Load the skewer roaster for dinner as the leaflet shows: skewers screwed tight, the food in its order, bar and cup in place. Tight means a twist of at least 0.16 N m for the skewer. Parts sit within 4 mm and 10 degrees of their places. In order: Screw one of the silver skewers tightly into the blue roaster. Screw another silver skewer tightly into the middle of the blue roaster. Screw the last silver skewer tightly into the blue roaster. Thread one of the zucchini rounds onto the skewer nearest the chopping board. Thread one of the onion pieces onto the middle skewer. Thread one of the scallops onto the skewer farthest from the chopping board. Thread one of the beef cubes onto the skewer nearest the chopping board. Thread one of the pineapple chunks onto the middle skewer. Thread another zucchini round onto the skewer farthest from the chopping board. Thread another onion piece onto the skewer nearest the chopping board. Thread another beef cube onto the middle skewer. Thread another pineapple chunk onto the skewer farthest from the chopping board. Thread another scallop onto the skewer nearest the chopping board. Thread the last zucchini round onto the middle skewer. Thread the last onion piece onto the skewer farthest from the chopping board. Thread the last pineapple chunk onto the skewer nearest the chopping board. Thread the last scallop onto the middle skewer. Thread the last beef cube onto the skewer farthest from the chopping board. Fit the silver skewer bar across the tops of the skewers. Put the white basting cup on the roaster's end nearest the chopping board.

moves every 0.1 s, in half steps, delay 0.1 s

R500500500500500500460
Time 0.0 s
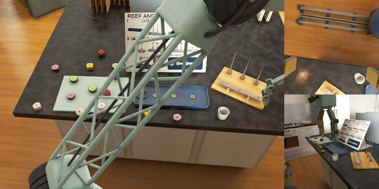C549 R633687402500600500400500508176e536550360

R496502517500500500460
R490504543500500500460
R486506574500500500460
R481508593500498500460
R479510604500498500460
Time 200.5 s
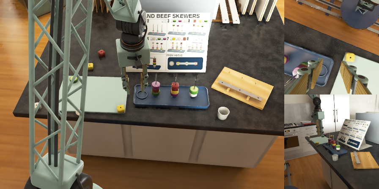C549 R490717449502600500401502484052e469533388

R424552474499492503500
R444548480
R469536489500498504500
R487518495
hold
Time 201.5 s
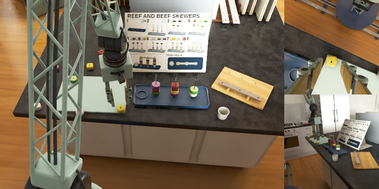C549 R475732444500600500402500479052e464538398

R500554500
R500544500
R500532500
hold
R500504500
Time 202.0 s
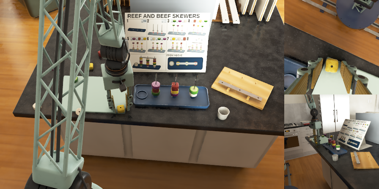C549 R475743444500600500402500479052e467545410

hold
R500500500
R500500500500500500477
hold
R500500500
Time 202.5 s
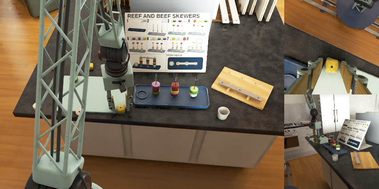C549 R475743444500600500402500479046e467545410

hold
hold
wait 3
R505474502
R514446503500502500500
R540428507500504500500
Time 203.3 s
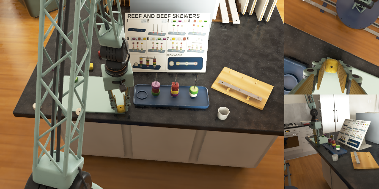C549 R475743444500600500402500479033e467544408

R565430516500506500500
R580432520498508501500
R582430519497510499500
R584430519499510498500
R584430519498508496500
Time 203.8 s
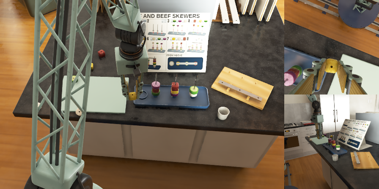C549 R489724447498600501401499484033e472536391

R584432519498508496500
R587436521498508496500
R592444522498508496500
R596454522499508498500
R602468524498510496500
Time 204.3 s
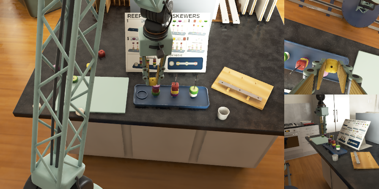C549 R514704453498600500400498492033e478533382

R607480526498510496500
R608492528500508496500
R609500525500508496500
R611504525500508496500
R606506524500508496500
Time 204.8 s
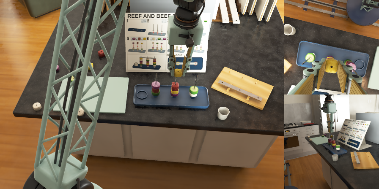C549 R541699459498600499400498500033e491538386

R587510521502506495500
R563514515502504495500
R535512507
hold
R500502500501502497500
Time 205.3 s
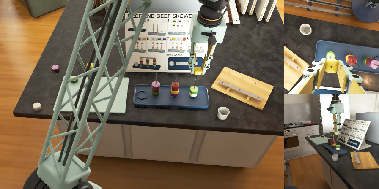C549 R561701464499600500400499504033e503545391

hold
R500500500500500500500
R500504500
R500516500
R500534500
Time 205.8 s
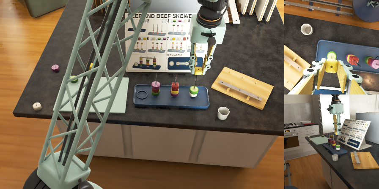C549 R561701464500600500400500505033e502545391

R500556500
R500572500
R500588500
R500590500
R500574500
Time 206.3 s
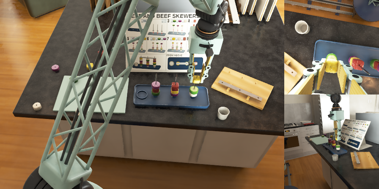C549 R561717464499600499400499505033e508551398

R499548498
R499520498
hold
R500502500
hold
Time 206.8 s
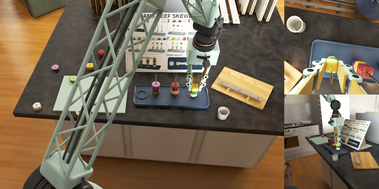C549 R561728463500600500400500505033e512556402

R500502500500500500520
hold
hold
hold
hold
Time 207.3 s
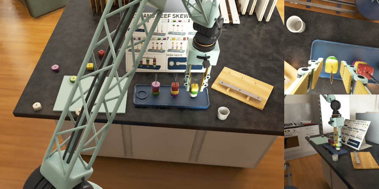C549 R561729463500600500400500505053e512556402

hold
R501496502
R500472500
R500442500500498500500
R500414500501494497500
R498400501503492497500
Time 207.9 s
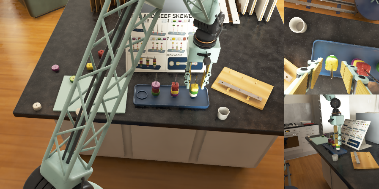C549 R561723464500600500400500504053e509553400

R488396498503490497500
R476398495502490495500
R448426490502490495500
R419456482500490496500
R402488479500488496500
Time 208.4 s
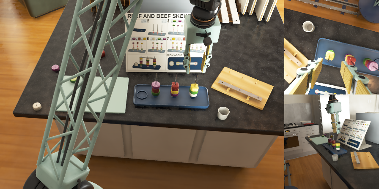C549 R555698463505600504400505496053e495539386

R397512479501488497500
R397524477501490497500
R395526477501490497500
R396526479501490497500
R397526477502490499500
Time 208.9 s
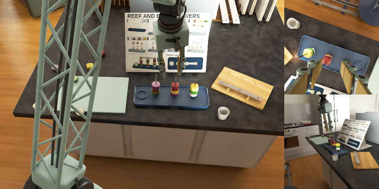C549 R529700457510599507402511486053e479532379

R397524479502488499500
R397524477501488497500
R395526477501490497500
R396526479502490499500
R397526477502490499500
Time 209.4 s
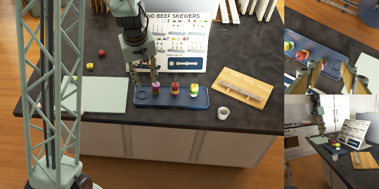C549 R501706452515598510404517477053e465528377

R397526477502488499500
R396528479501488497500
R395528477499490498500
R397528479499490498500
R401528477500490500500
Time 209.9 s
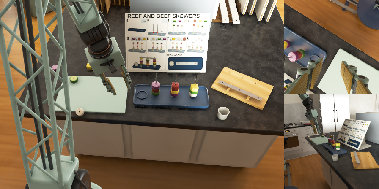C549 R476712447520597514408523469053e451527378

R403528476500490500500
R404528478500490500500
R406528477499490498500
R406528479499490498500
R406530479499490498500
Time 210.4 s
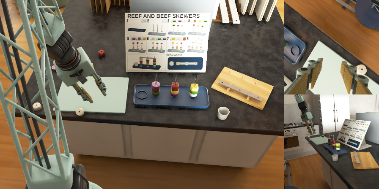C549 R448718441524596517413529461053e435529381

R406532479500490500500
R417534483498492501500
R436538488498494501500
R459534496
R482520499
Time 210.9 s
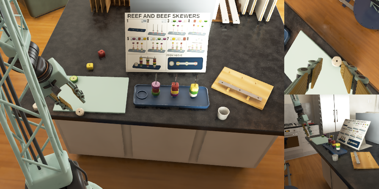C549 R426726436527594520417533455053e416534387

hold
hold
R500502500
hold
R500500500
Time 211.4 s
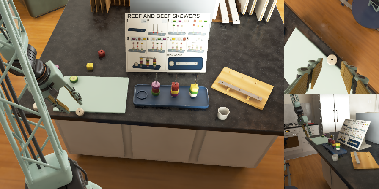C549 R423729436526595519417532454053e415535390

R503506501
R506522504
R510538509
R514548512498500501500
R513548510
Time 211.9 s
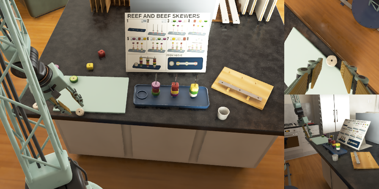C549 R424733437526595519417532454053e414538395

R508538509
R504522505
R503508501
hold
hold
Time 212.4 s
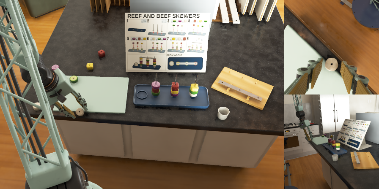C549 R427742439525595518417531454053e412545406

R500500500
R500502500500500500478
R500500500
hold
hold
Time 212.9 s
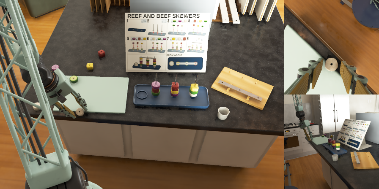C549 R427742439525595518417531454050e412545406

hold
hold
hold
hold
R504474498
R508450499498502501500
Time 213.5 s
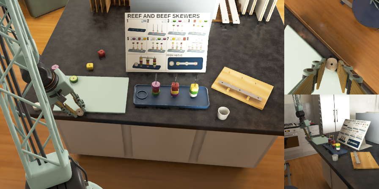C549 R427742439525595518417531454034e412545406

R528450503495506504500
R545470518492510506500
R556480524490510507500
R557476521490512507500
R559472521491512504500
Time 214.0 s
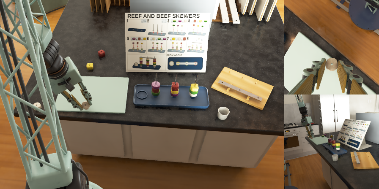C549 R436731442521597511412524458034e425537397

R559472521491512504500
R562472524491512504500
R575466529489514505500
R588462532486516504500
R596458535483518505500
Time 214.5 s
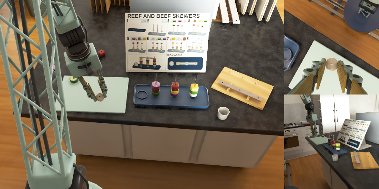C549 R454723448515599499407514468034e441535395

R596458537482518503500
R600458536484518503500
R600460536483518501500
R599460534482518499500
R598460536480518500500
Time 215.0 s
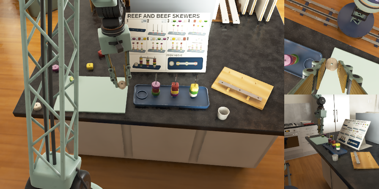C549 R480712457506598482402503483034e459537398

R600460536480518500500
R600462536480518498500
R602464535480518498500
R598470532481516497500
R582488519483512496500
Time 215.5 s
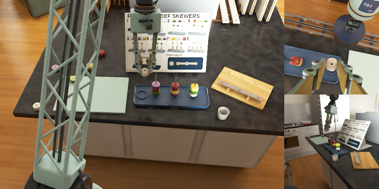C549 R506700467498594466400498500034e475546408

R558504508488508497500
R529510503
R511504500
hold
hold
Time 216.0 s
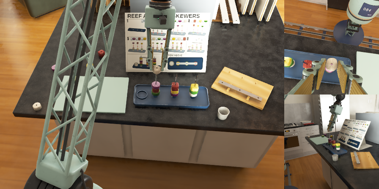C549 R516700469497591459400499505034e484553415

R499510498
R499520498
R499524498501500497500
R500522500
R500512500
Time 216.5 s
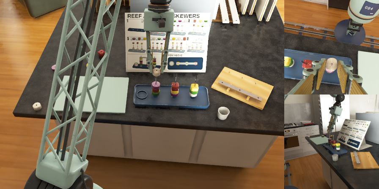C549 R516704468498591459400500505034e483554416

hold
hold
hold
hold
R500518500
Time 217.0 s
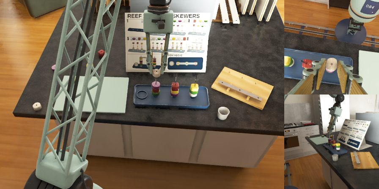C549 R516705468499592460400501505034e483554416

R500538500
R500562500
R499572498
R500562500
R500540500
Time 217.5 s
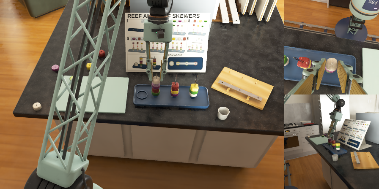C549 R516717468498591459400500505034e486559422

R500518500
R500508500
hold
hold
R500506500501500502525
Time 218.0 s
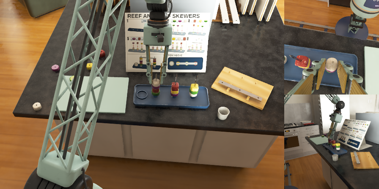C549 R516721468499591460400500505034e486561424

hold
hold
hold
R500494500
R500470500
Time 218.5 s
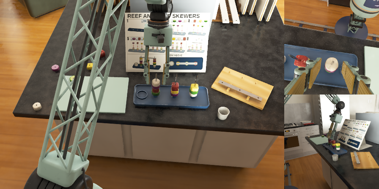C549 R516722468498592460400500505060e487562425

R499438498502500499500
R496410500506500499500
R488400503508500499500
R463410509509500501500
R433432516509500501500
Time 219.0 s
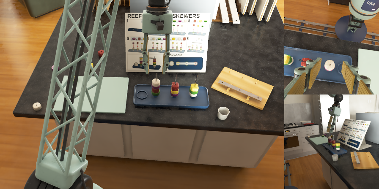C549 R514703469499594465400500504060e482552414

R408474519509500501500
R396508521509500501500
R395530523509502501500
R393534524510502502500
R393536524512500502500
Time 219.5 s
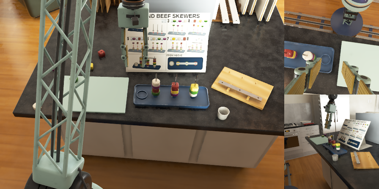C549 R490700474500596473400502505060e468544408

R393536524512500503500
R394536521512500503500
R395536523512502503500
R393536524512502503500
R393536524513500505500
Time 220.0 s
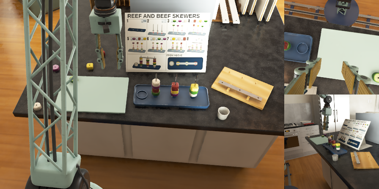C549 R462709480501598482400502505060e454544410

R394536521513500505500
R394536521512500503500
R392536522514500503500
R392536522514500503500
R394540521513500505500
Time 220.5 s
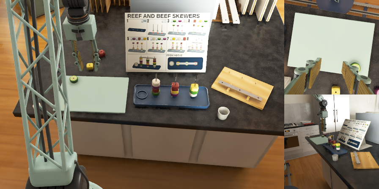C549 R437718486502600491400502504060e440546414

R400542521512500503500
R422542516
R444540511506500504500
R473528507
hold
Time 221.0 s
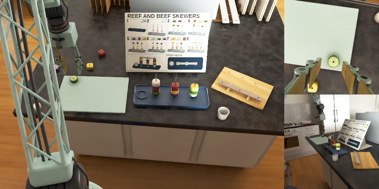C549 R414728491502600499400502504060e426551419

hold
hold
hold
hold
R501520502
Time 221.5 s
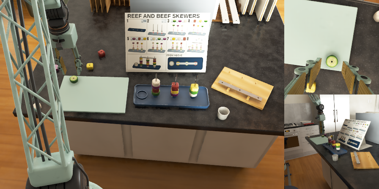C549 R413729491501600500400501504060e426552419

R499538503
R498552501501502502500
R499552498
R500542500
R500532500
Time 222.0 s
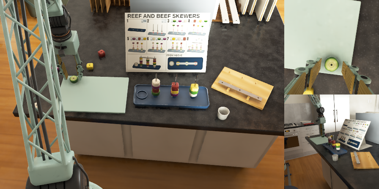C549 R413740491500600500400500505060e425557426

R500514500
R500504500
hold
hold
R500500500500500500477
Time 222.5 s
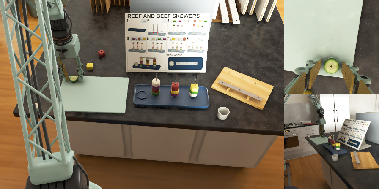C549 R413743491500600500400500505060e425559428

hold
hold
hold
hold
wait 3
R506474499
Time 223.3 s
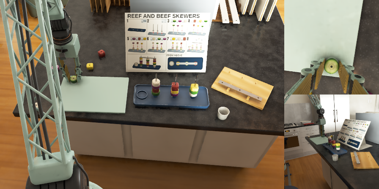C549 R413743491500600500400500505040e425559428

R516446497
R547434489
R578442484
R594446482
R595444479
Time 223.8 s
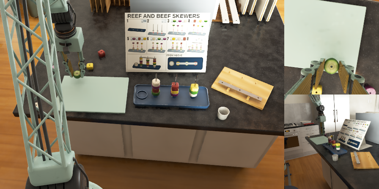C549 R422731489499600501400499505040e432551420

R594446480
R594446482
R596444481
R596446481
R595446479
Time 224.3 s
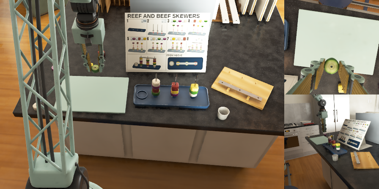C549 R447716484498600501400498505040e447542407

R595446479
R598450480
R601458481
R605470481
R606478479
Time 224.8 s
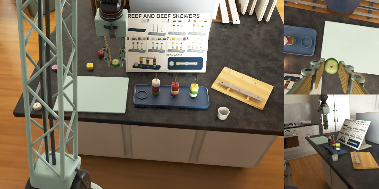C549 R470704479498600501400498505040e459536395

R608488478
R610494477
R611500479
R611500479
R610500477
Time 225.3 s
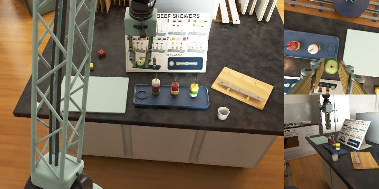C549 R501700473498600500400498505040e472535391

R610502477
R610504477
R606506479
R588510482
R565514490
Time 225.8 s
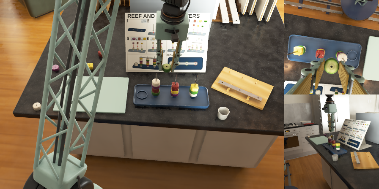C549 R527700467498600500400498505040e486538389

R534512494
hold
hold
hold
R500514500
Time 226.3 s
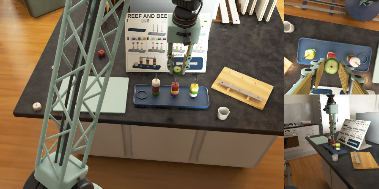C549 R538702465500600500400500505040e490540390

R500528500
R501544502
R500552500
R500564500
R500568500
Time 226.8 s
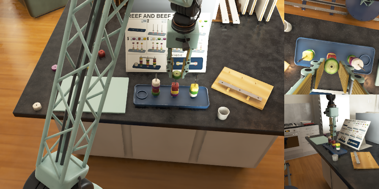C549 R539710465499600499400499505040e493543395

R500554500
R500534500
R499514498
hold
hold
